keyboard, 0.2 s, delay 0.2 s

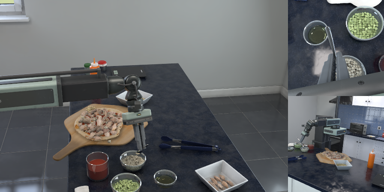R 8 832 1175, 17 89 -42, -91 -2 -41, 5. Camera 964, 1 46 89, 100 -2 0

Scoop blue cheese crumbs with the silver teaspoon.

> a1 r4 s2 k1 l1 x5
